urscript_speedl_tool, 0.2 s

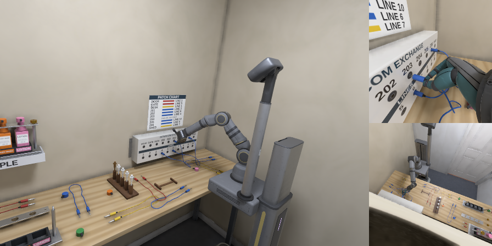R 18 590 1553, -47 71 52, 74 0 67, 0, tips 12 32 105, 14 46 106, 5 36 61. Base. Camera 777, 3 26 96, 99 -11 0

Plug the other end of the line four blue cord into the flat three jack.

speedl(in_tool([0.032, 0.001, 0.024, 0.00, 0.00, 0.00]), a=5)
rq_move(255)
set_thumb([0.005, 0.004, -0.004])
set_index([0.005, -0.005, -0.003])
set_middle([0.000, 0.000, -0.006])
set_base([-0.002, 0.000, 0.00])
